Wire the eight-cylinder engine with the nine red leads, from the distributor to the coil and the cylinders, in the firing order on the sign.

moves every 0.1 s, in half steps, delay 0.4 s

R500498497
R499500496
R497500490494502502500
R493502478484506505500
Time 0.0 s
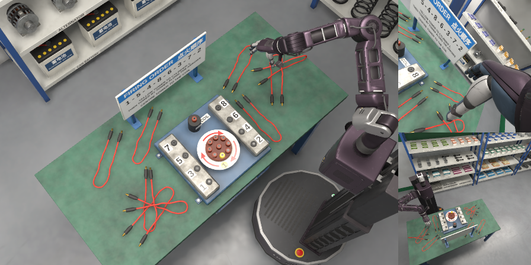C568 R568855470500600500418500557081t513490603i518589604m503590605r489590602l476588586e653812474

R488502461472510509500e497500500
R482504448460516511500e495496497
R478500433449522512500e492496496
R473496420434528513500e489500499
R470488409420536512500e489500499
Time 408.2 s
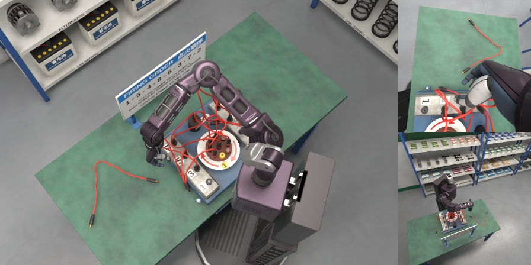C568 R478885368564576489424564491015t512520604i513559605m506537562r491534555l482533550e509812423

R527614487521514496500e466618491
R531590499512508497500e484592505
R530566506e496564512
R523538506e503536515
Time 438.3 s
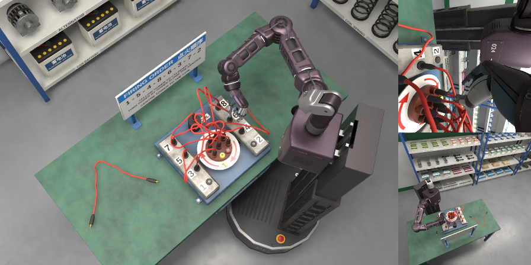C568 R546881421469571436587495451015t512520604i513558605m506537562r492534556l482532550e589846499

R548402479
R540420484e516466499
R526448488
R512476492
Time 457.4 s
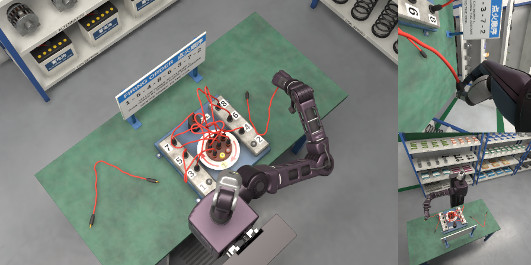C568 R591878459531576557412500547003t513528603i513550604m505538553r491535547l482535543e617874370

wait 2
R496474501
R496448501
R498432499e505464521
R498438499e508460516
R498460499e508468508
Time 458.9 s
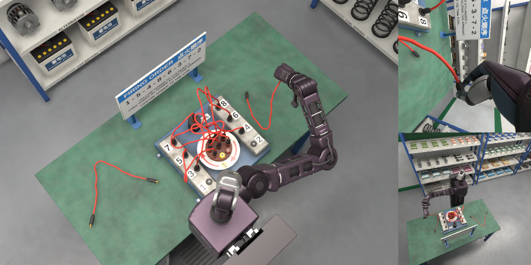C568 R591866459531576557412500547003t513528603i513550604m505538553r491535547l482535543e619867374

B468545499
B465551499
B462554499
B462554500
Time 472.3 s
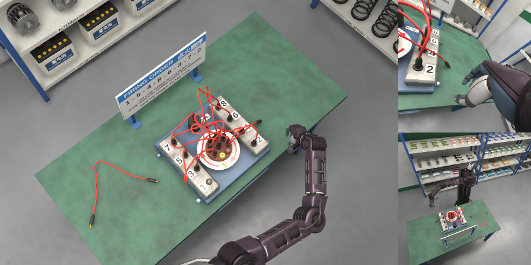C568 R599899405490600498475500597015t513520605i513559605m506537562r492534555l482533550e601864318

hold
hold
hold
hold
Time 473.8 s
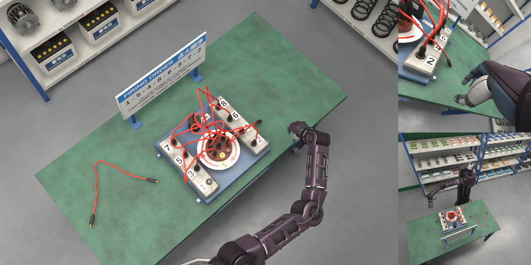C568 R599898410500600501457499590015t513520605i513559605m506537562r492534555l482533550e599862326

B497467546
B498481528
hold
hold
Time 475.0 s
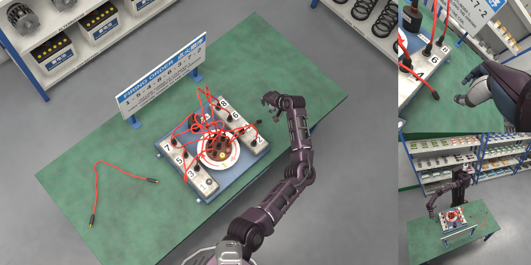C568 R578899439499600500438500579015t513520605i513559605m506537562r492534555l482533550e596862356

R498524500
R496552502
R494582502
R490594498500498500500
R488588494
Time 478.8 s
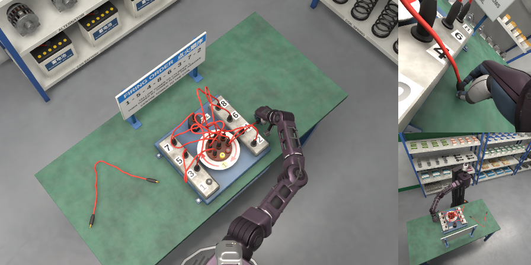C568 R574930437499600500437500578003t513529604i513551605m506537560r492534554l482533548e592874355

R498484498t503522490i504478490m500500497r500500498l500500498
R498460498t504528487i506473487r500500498
R498426492498506502500t504528486i506473486m500500498r500500498l500500498
R500400482494516506500i505472486m500501498r500501498l500501498
R502384470490530514500
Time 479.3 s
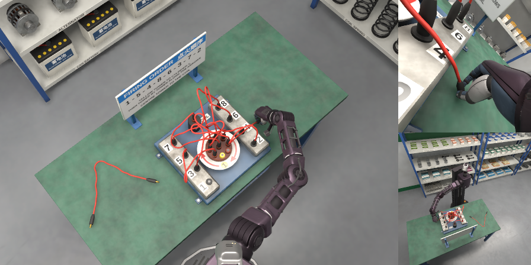C568 R574930437499600500437500578003t513529604i513551605m506537556r492534551l483533546e592874355

R504380458488544522500
R508378452488552528500
R510380448488556530500r500501499l500501499
R510380446490556532500
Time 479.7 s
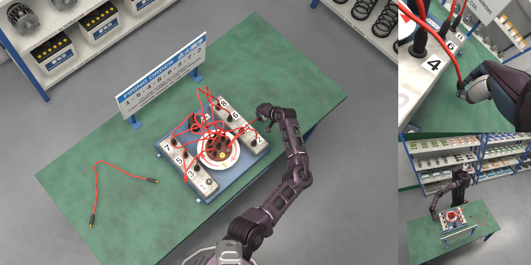C568 R574916435497600498443500582002t513530604i513551605m506537554r492534548l482534544e599868351

R508382446492556532500
R506384446494556532500
R508386446498556532500e526484464
R506396450500550530500e530470462
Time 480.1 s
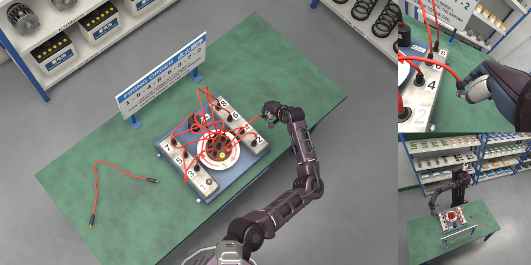C568 R576893426478597495473499596002t513530604i513551605m506538553r492535548l482535543e606868342

R502410456502542526500e526468468
R500438470502528518500e516480478
R498468486502516510500
hold
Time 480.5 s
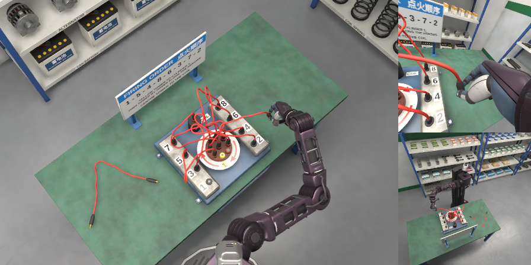C568 R577871417458591505510499600002t513530604i513551605m506538553r492535547l482535542e611865334

R496500500
hold
hold
hold
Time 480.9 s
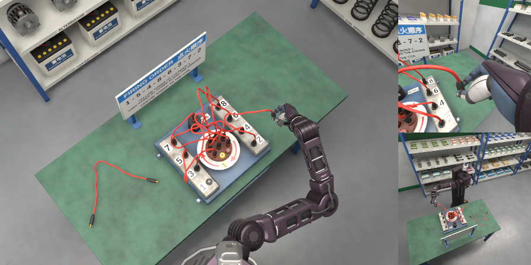C568 R578860412451586514527499596002t513530604i513551605m506538553r492535547l482535542e613863332

R496500500
R494502500
hold
hold
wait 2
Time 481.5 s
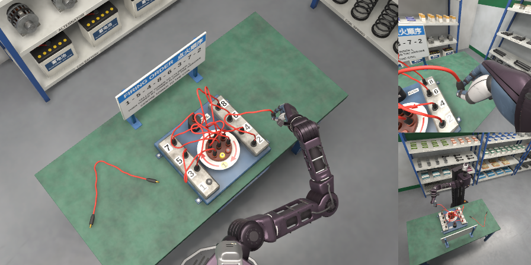C568 R577860412451586514527500596002t513530604i513551605m506538553r492535547l482535542e613863332

B498504500
B492515500
B483530499
B476542499
B473549499
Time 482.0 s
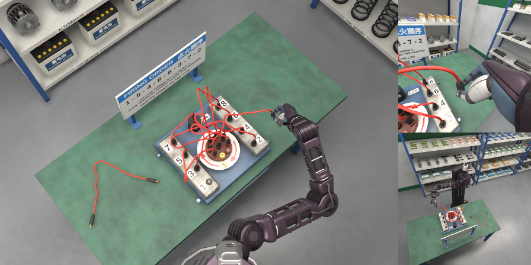C568 R577861412451586514527500596002t513530604i513551605m506538553r492535547l482535542e613863331

B473548500
B477542499
B482531500
B491516500
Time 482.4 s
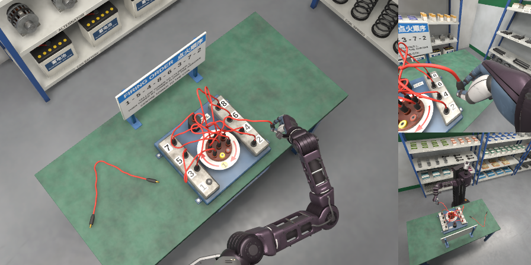C568 R576860394451586514527499596002t513530604i513551605m506538553r492535547l482535542e612863314

hold
hold
hold
Rt505527487i506472485r499501500
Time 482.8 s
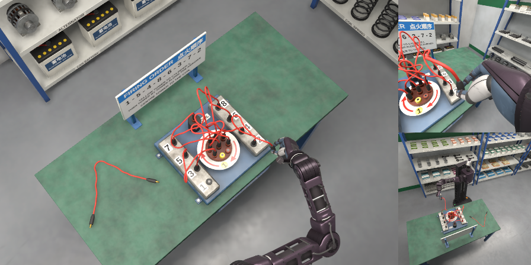C568 R575860378451586515527499596002t513530604i513551605m506538553r492535547l482535542e611863299

hold
hold
hold
Rt500527487
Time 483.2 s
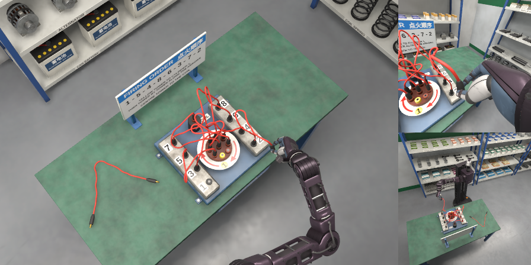C568 R575861380451586514527500596002t513530604i513551605m506538553r492535547l482535542e611863299

hold
hold
hold
hold
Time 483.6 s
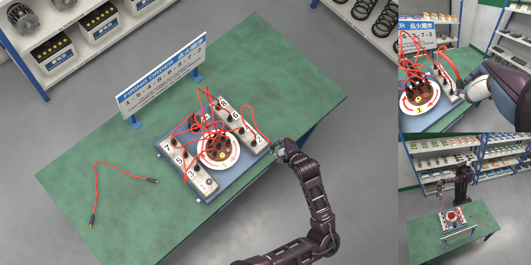C568 R575861379451586514527500596002t517530604i513550605m506538553r491536547l482535542e611863299

Rt498527487
hold
hold
hold
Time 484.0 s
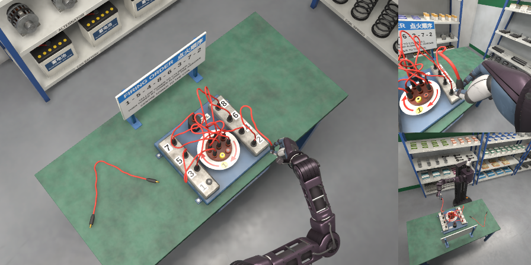C568 R575861379451586514527500596002t517529604i513550605m506538553r491536547l482535542e611863299

hold
hold
hold
Rt498527487i506472485
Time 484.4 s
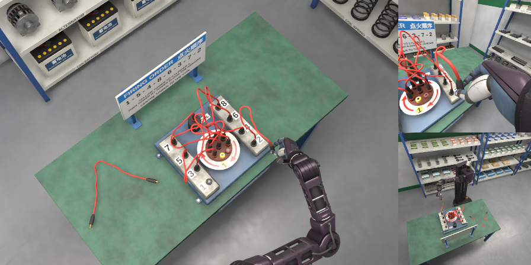C568 R575861379451586514527500596002t516530604i513551605m506538553r491536547l482535542e611863299

hold
hold
hold
hold
hold
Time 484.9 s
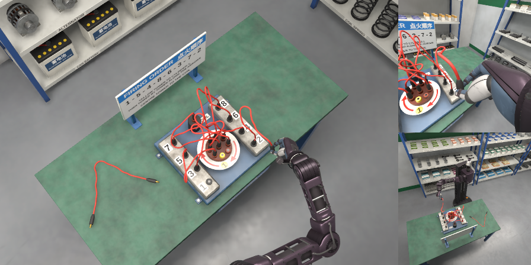C568 R575861379451586514527500596002t515530604i513551605m506538553r491536547l482535542e611863299

hold
hold
hold
hold
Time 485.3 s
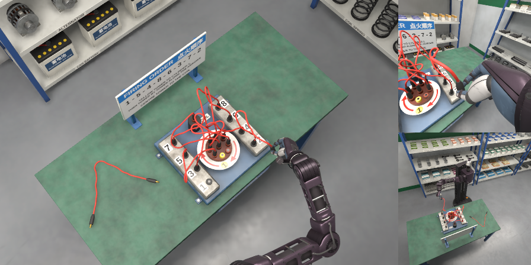C568 R575861379451586514527500596002t512529604i513551605m506538553r491536547l482535542e611863299

Rt506527487
hold
hold
hold
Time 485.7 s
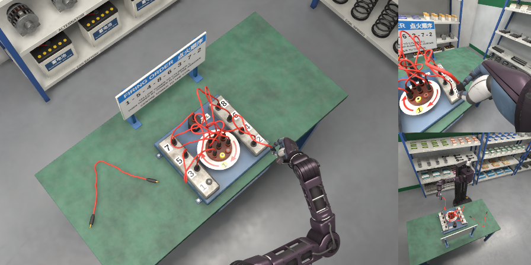C568 R575861379451586514527500596002t509530604i513551605m506538553r491536547l482535542e611863299

hold
hold
Rt507528487
hold
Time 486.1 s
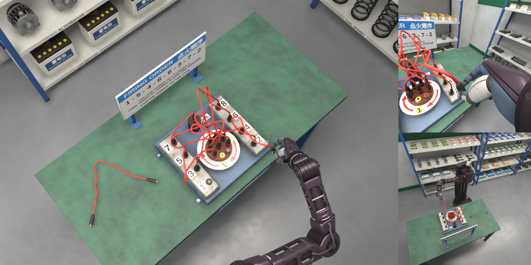C568 R575861379451586514527500596002t510529604i513550605m506538553r491536547l482535542e611863299

hold
hold
hold
hold
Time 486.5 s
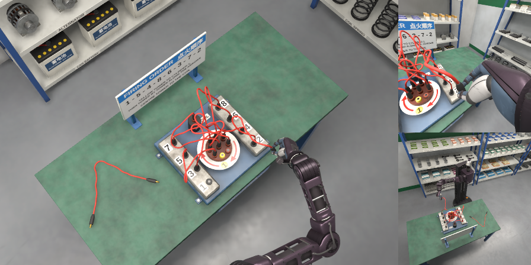C568 R575861379451586514527500596002t510529604i513550605m506538553r491536547l482535542e611863299

hold
hold
hold
hold
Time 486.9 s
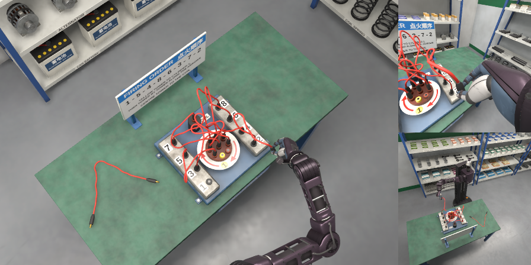C568 R575861379451586514527500596002t511529604i513550605m506538553r491536547l482535542e611863299

hold
Rt506528487i505473486
hold
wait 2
R480518504502508504500
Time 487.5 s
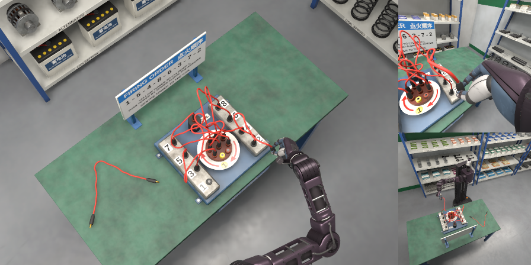C568 R575861379451586514527500596002t512529604i513550605m506538553r491536547l482535542e611863299

R460542508502516508500
R436570514504526514500
R420586520506532518500
R410594523510536520500
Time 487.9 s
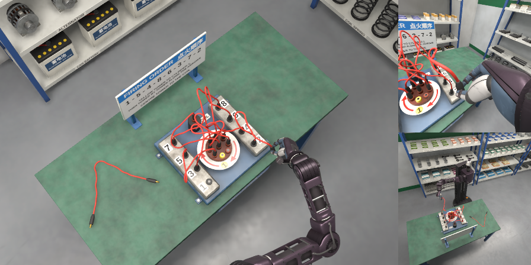C568 R574861379450585515528499596003t513529604i514551605m506538553r491536547l482535542e611863298

R410596523510536518500
R416588524510530514500
R422580528508524512500e466530536
R432568534506516508500e466518542
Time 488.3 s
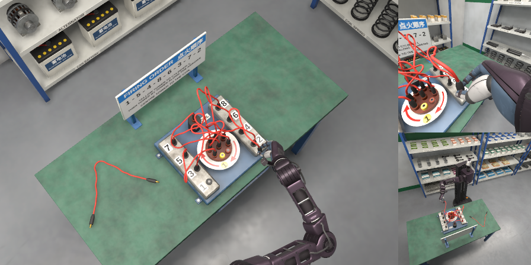C568 R561876383446579528546500589002t514529604i514551605m506538553r491536547l482535542e608871298

R442560536e468510544
R452550532502504502500e470506540
R460540526
R476522516
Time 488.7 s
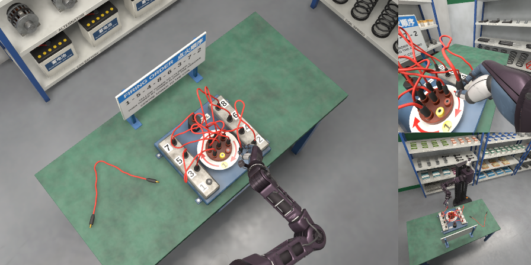C568 R546892389446573542561500580002t515529604i514551605m506538553r491536547l482535542e602877305

R488508506
R498500500
hold
hold
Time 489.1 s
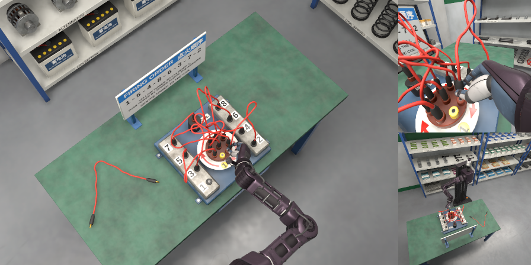C568 R538900395446572543562500578002t516529604i514551605m506538553r491536547l482535542e597878311

hold
Rt500528487
hold
R500500500
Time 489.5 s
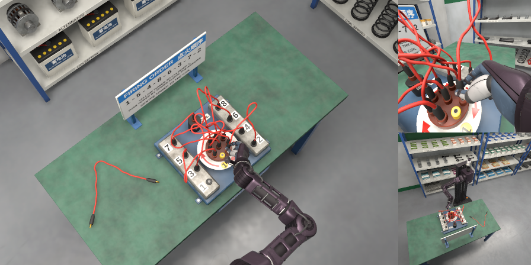C568 R538900395446572543562500578002t516529604i514551605m506538553r491536547l482535542e597878311

hold
hold
hold
hold
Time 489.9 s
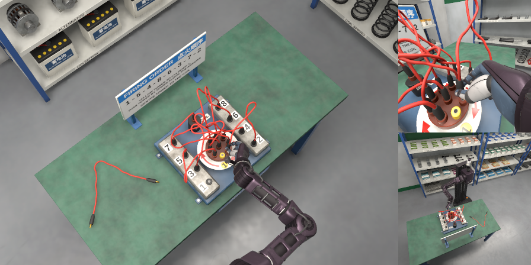C568 R538900395446572543562500578002t516529605i514551605m506538553r491536547l482535542e597878311

R498498498
hold
Rt499528486i505472485
hold
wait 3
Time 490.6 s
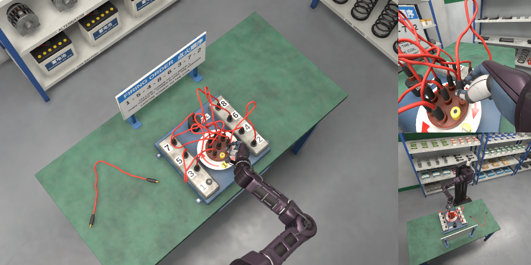C568 R539900395446572543562500578002t516529605i514551605m506538553r491536547l482535542e597878311

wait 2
R498502498504500498500
R500506498506500496500
R500508498508500494500
R500508498508500496500
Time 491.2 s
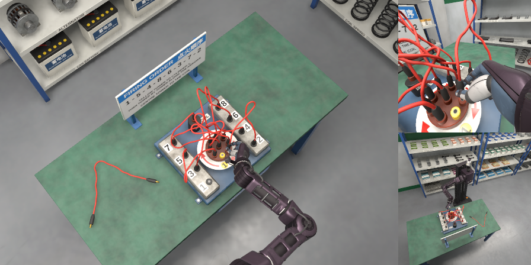C568 R539900395446572543562500578002t515529604i513551605m506538553r491536547l482535542e597878311

R498504498506500498500
hold
Rt499527487
hold
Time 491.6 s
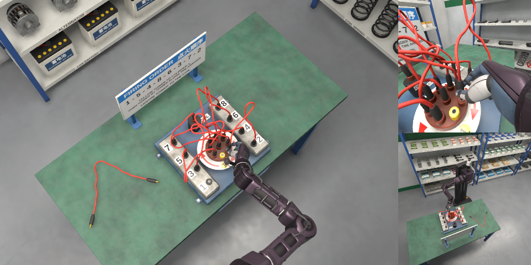C568 R539902395448571547562495578002t515529604i513551605m506538553r491536547l482535542e597880310

hold
hold
hold
hold
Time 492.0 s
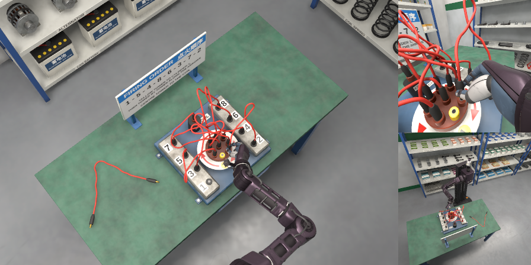C568 R539902395448571547562494578002t514529604i513551605m506538553r491536547l482535542e597880310

hold
R496506498
R494512498
R496516498
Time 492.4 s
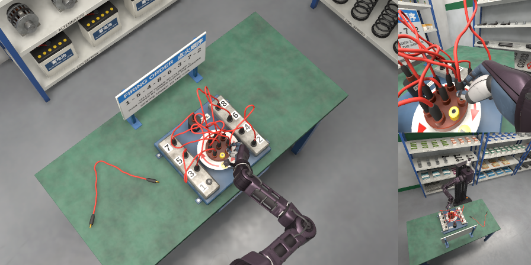C568 R539902395448571547562494578002t512529604i513551605m506538553r491536547l482535542e597880310

R498514498
R500512498
R498508500
hold
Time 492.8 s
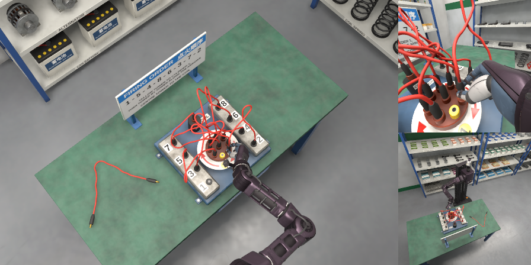C568 R538904395448571547562494578002t512529604i513551605m506538553r491536547l482535542e596881310

hold
R498514500t502526488i505474487e500498502
R498524500498500500500
R498530500t502524489i505475488
